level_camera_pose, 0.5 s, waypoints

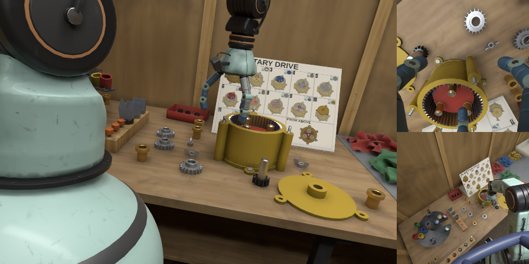R 102 183 675, -1 100 0, -36 -1 93, 114, tips 0 -65 147, 56 32 147, -57 33 147. Base. Camera 342, 4 35 94, 99 -12 0
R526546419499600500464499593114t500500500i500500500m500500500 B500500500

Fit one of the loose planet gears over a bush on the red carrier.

R517545414499600500464500593095t500513500i491495500m509495500
